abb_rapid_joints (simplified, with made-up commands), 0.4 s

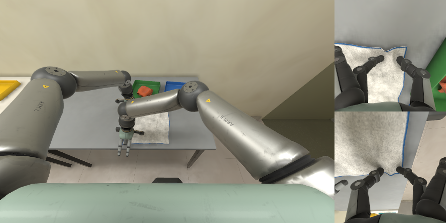R joints 82 -21 -116 68 -49 1 1, 416 259 20, 0 28 -96, -100 -1 0, 28, tips 0 -24 145, 23 103 129, 0 22 147, -23 103 129. L joints 89 23 -125 63 -59 14 -46, 634 255 19, 0 3 -100, 100 -1 0, 28, tips 0 24 145, 23 -102 130, 0 -22 146, -23 -101 130. Torso joints 776. Base. Head 0 53. Camera 130 3 694, 60 0 -80, 0 -100 0
T_ROB_R: MoveAbsJ [82.1,-20.8,-116.0,68.0,-49.4,1.3,0.5], v10, fine, tool0;
T_ROB_R: g_MoveTo 28.0;
T_ROB_R: Set_thumb [0.0,-24.0,145.1];
T_ROB_R: Set_index [23.0,102.7,128.9];
T_ROB_R: Set_middle [0.0,21.7,146.8];
T_ROB_R: Set_ring [-23.0,102.8,128.9];
T_ROB_L: MoveAbsJ [89.3,22.7,-125.3,62.6,-58.6,13.5,-46.3], v10, fine, tool0;
T_ROB_L: g_MoveTo 28.0;
T_ROB_L: Set_thumb [0.0,23.9,144.6];
T_ROB_L: Set_index [23.0,-101.9,129.9];
T_ROB_L: Set_middle [0.0,-21.8,146.3];
T_ROB_L: Set_ring [-23.0,-101.2,130.1];
Set_torso [775.9];
Set_base [0.0,0.0,0.0];
Set_head [0.1,53.1];

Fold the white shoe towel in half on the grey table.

T_ROB_R: MoveAbsJ [82.1,-20.6,-115.9,68.6,-49.5,0.9,0.8], v10, fine, tool0;
T_ROB_R: g_MoveTo 26.9;
T_ROB_R: Set_thumb [0.0,-22.5,144.9];
T_ROB_R: Set_index [23.0,103.0,128.7];
T_ROB_R: Set_middle [0.0,21.4,147.1];
T_ROB_R: Set_ring [-23.0,103.0,128.7];
T_ROB_L: MoveAbsJ [89.2,22.4,-125.3,61.8,-58.6,13.9,-46.6], v10, fine, tool0;
T_ROB_L: g_MoveTo 27.6;
T_ROB_L: Set_thumb [0.0,22.9,144.6];
T_ROB_L: Set_index [23.0,-102.2,129.5];
T_ROB_L: Set_middle [0.0,-22.6,146.2];
T_ROB_L: Set_ring [-23.0,-102.4,128.8];
